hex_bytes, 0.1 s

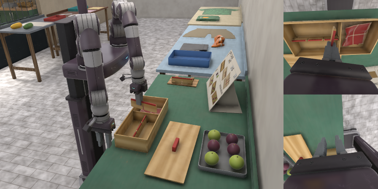R -187 671 862, 1 100 -1, -95 1 32, 30. L -40 650 1179, 0 100 2, 52 -2 86, 4. Base. Camera 809, -2 46 89, 100 4 0

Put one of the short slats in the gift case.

800800800800800800AE87F67A683E80A80280EFFF800800800
